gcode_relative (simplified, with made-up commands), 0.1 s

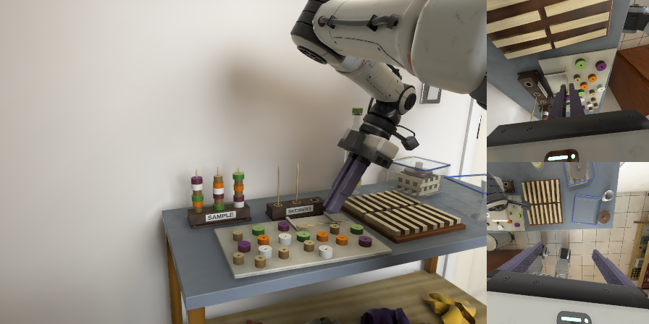R 422 -127 299, 0 0 -100, 0 -100 0, 128. L 510 196 58, -6 50 -87, -99 -13 0, 9. Base. Camera -153 477 343, 96 -13 -26, -14 -99 -1

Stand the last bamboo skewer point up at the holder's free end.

T2 G91 G1 X-0.1 Y-1.0 Z-2.9 A0.0 B0.0 C0.0 S9.3
